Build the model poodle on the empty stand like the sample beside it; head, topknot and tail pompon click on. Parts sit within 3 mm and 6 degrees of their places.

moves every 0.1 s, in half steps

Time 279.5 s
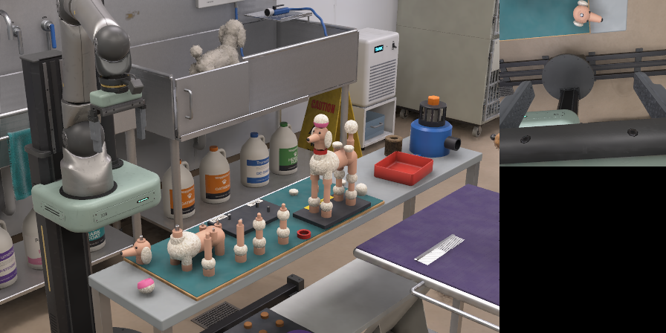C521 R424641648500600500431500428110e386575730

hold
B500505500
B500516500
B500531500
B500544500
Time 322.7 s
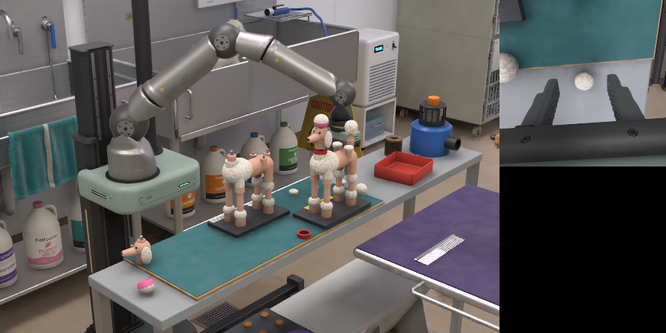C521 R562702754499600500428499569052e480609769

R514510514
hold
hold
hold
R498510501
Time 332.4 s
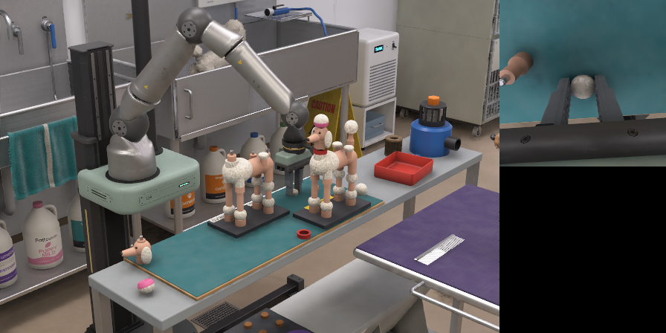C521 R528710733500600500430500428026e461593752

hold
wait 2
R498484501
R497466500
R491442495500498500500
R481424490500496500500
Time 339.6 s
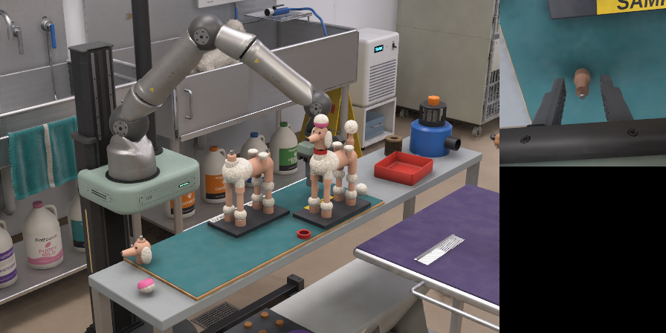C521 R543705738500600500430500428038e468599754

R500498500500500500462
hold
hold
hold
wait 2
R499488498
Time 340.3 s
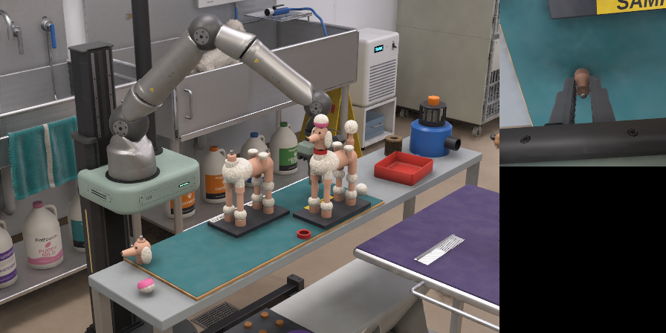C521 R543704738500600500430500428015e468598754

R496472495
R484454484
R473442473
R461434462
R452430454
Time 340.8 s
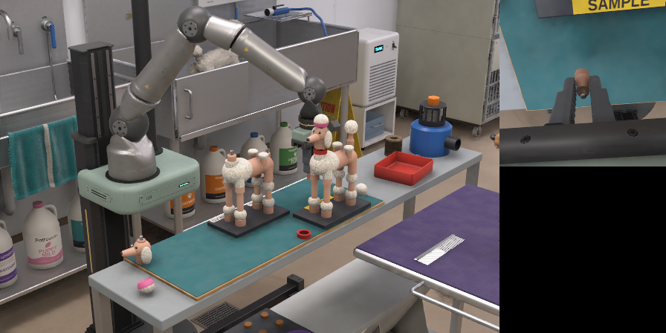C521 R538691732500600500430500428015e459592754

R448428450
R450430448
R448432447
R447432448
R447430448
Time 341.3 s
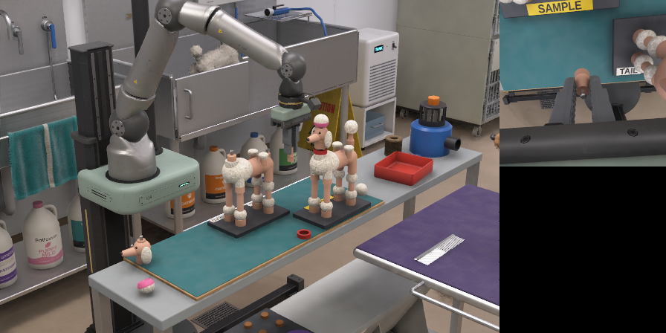C521 R523671718500600500430500428015e445584753

R450432448
R450436448
R452444451
R461466462
R477488475
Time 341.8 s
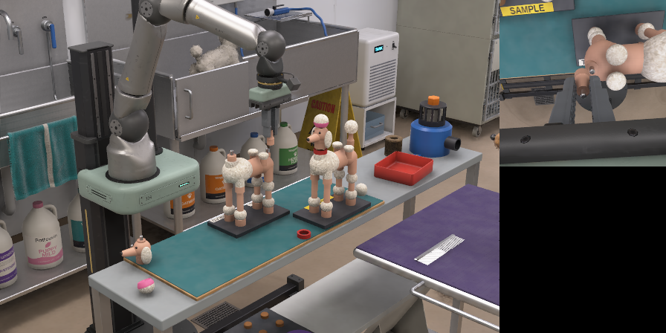C521 R510656705500600500430500428015e435580754

R490498488
hold
hold
hold
hold
R498506501
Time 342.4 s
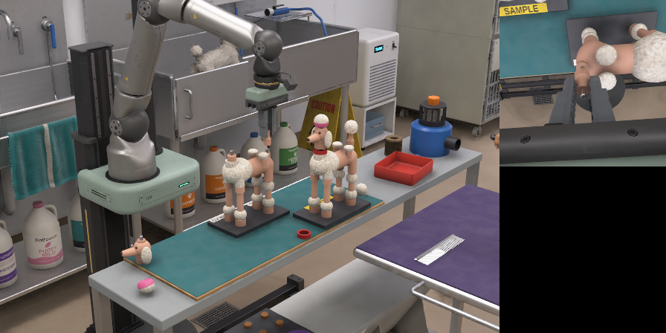C521 R508656703500600500430500428015e435580753

R498512501498500501500
R498514501
R500514500
R500514500
R500514500
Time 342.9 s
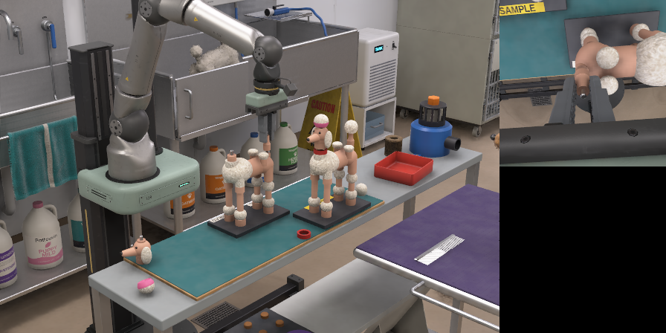C521 R508660703499600499430499428015e435581753

R500514500
R500514500
hold
R500502500
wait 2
R500502500500500500514
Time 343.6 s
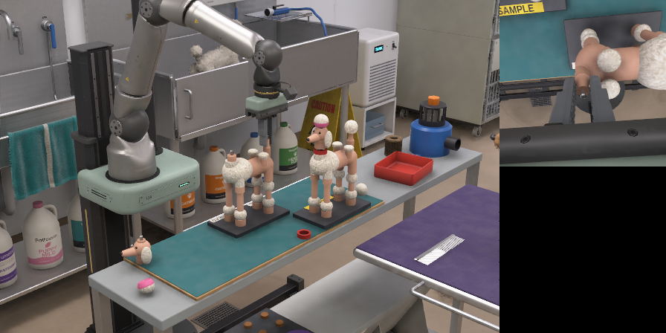C521 R508662703499600499430499428015e436581753

hold
hold
hold
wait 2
R500484500
R500468497
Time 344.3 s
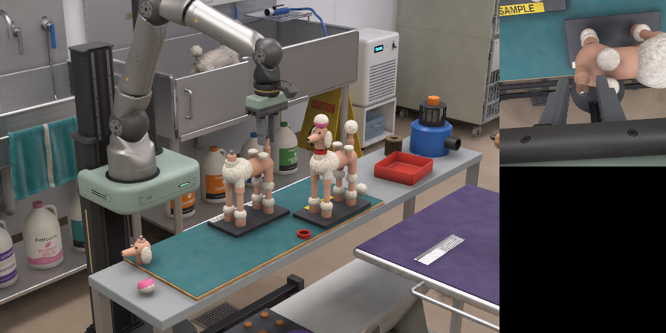C521 R508659703499600499430499428029e435581753

R497452487
R496444470
R494466440500502500500
R500496415500506500500
R523514408500506500500
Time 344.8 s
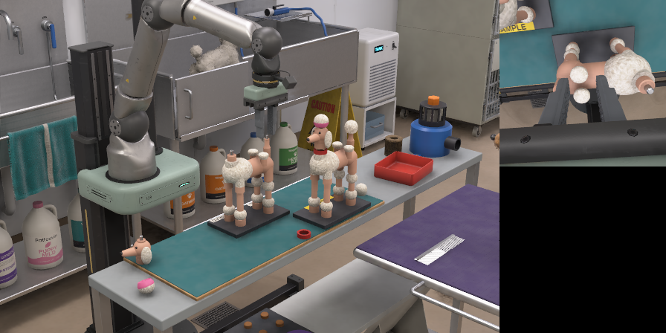C521 R508651688499600499428499430029e438583748

R552522418500506500505
R571528431500506500500
R575534440500508500508
R567550452499508498500
R558570463499506498506
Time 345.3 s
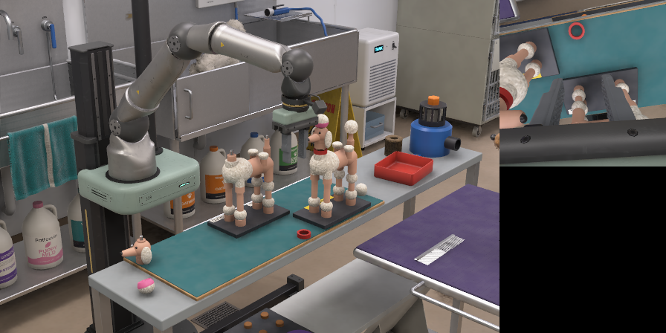C521 R526662671499600500424499435047e456599731

R541586474500506497500
R526598484500506497507
R509600492500506500500
R503600497500506500505
R500598500499506498500
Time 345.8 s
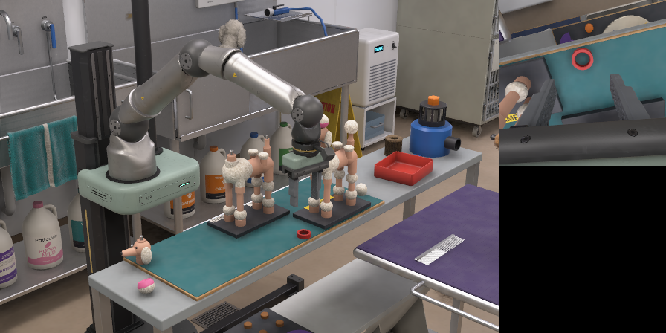C521 R531689668500600500420500440059e464610726

R500590500499506498500
R501570502
R500544500
R498520501
hold
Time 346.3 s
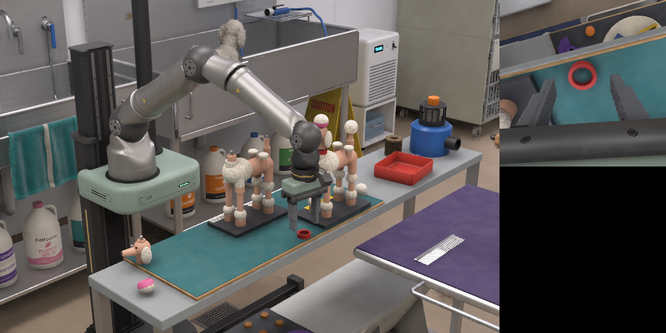C521 R531703668500600500419500441059e466613724

hold
hold
R500514500
R500530500
R500532500
R500524500
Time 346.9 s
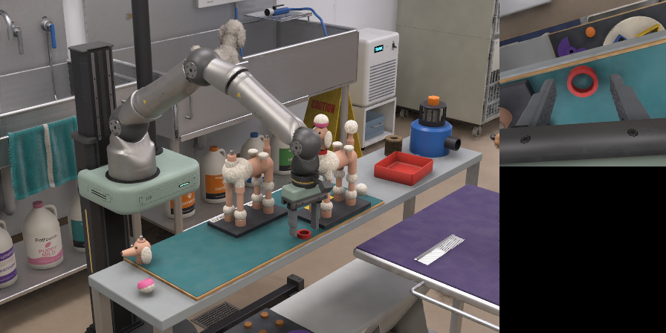C521 R531708668500600500419500441059e467615723

R500514500
hold
hold
R500500500500500500463
R500500500
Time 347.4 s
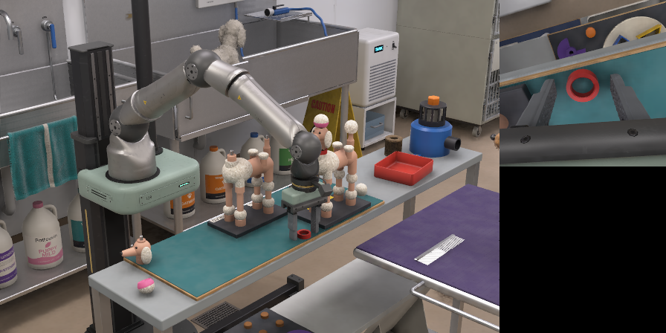C521 R531710668500600500419500441050e468616723

hold
hold
hold
hold
R500486500
R500470500
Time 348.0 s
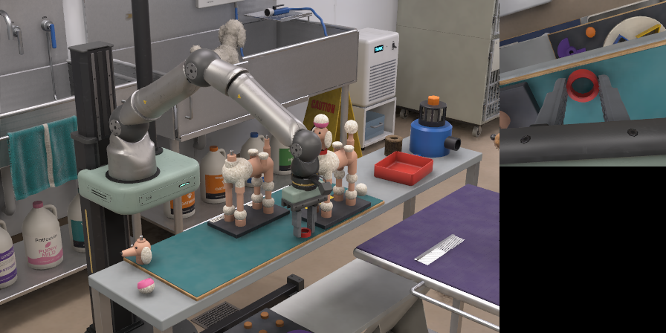C521 R531708668500600500419500441034e467615723

R500446500
R500428500500498500500
R500410500500496500500
R500402500501494502500
R500398500501494502500
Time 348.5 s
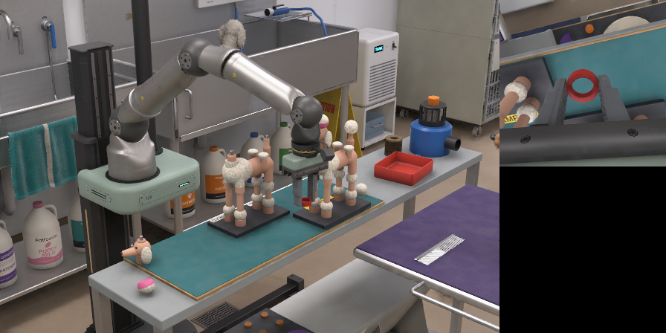C521 R531685668500600500421500438034e464609726

R497398500500494500500
R491400502500494500500
R478404505500494500500
R459414510500492500500
R439426517500492500500
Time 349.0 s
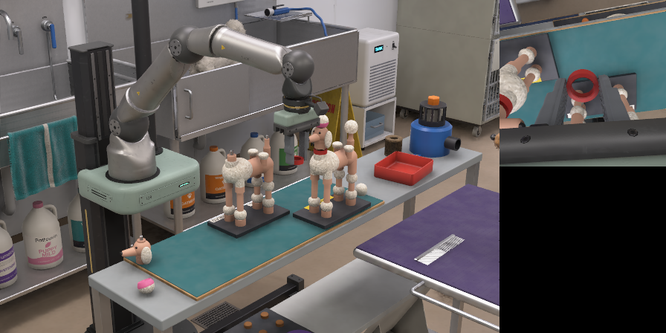C521 R524658670500600500426500433034e457601729

R423446522500494500500
R409464525501494502500
R404480528501494502500
R404490528500494500500
R405498526500494500500
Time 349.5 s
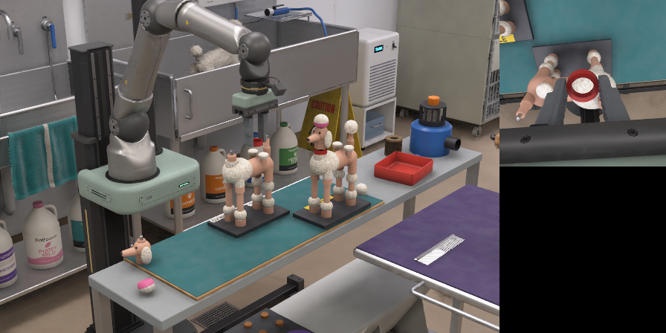C521 R498651677501600499430500429034e438585742

R413502523501496502500
R437510518
R462514511
R485510504
hold
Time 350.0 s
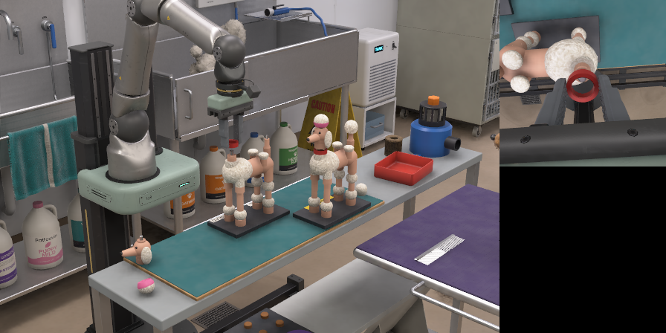C521 R486653681500600500431500428034e428580749

R500500500
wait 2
R502506499
R503512500
R501516502
R498516501
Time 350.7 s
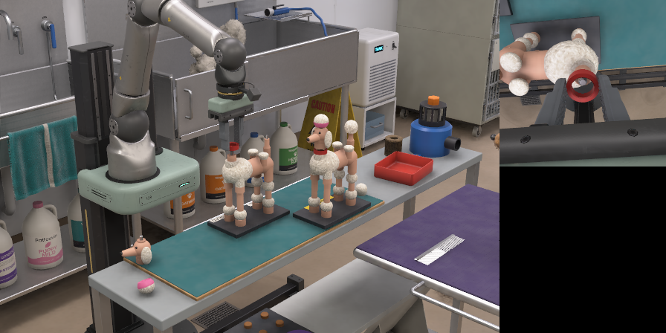C521 R486656681500600500431500428034e429580749

R500518500
R502518499
R500520500
R498520501
R500520500
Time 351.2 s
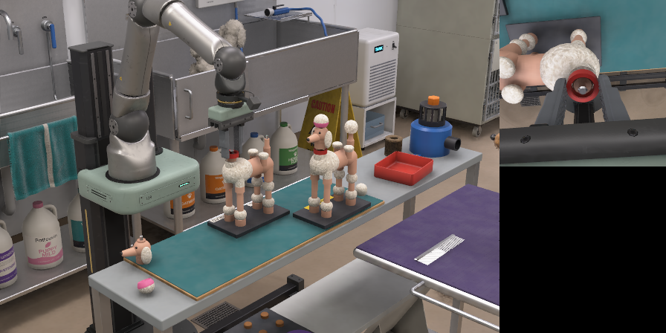C521 R486661681500600500431500428034e429580748

R500518500
R500510500
hold
R500502500
hold
R500502500500500500515
hold
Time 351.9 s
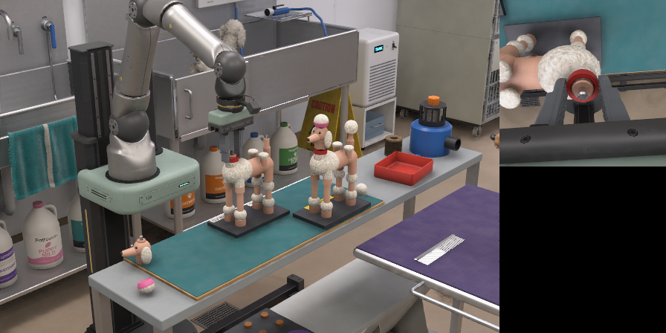C521 R486663681500600500431500428036e430580747

hold
hold
hold
hold
R500482500
R497462497500496500500
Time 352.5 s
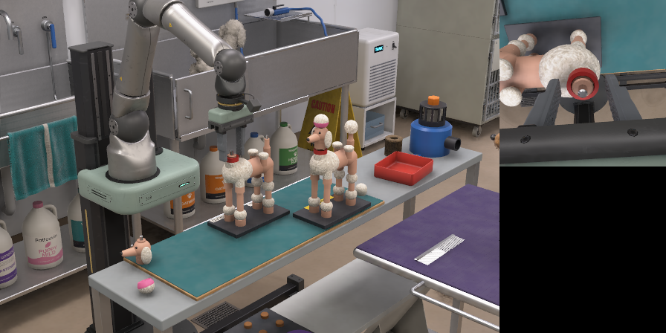C521 R486661681500600500431500428049e429580748

R484444487500486500500
R471440474500478500500
R457464463500470500500
R449498457500466500500
R447524455500464500500
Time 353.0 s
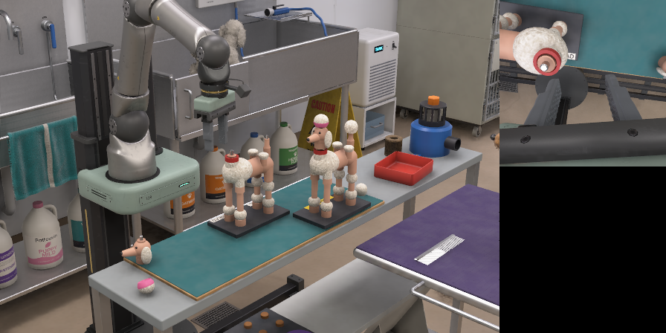C521 R475653672500600500452500412049e426580747

R449536457500464500506
R450542458500464500500
R450544458500464500505
R451544460500464500500
R451544460498464501505
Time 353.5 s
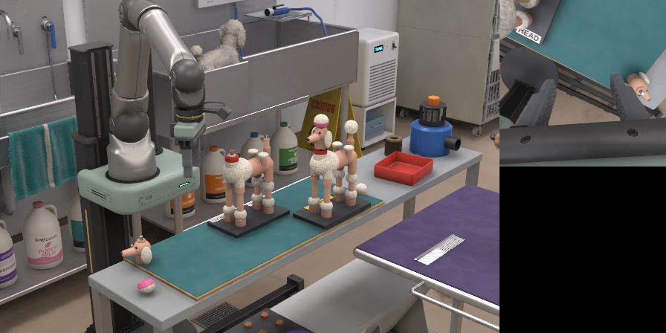C521 R461664660500600501485501401064e424582740

R453544459498464501500
R453542459500464500506
R450544458500464500500
R451542460499464498505
R451542460499464498500
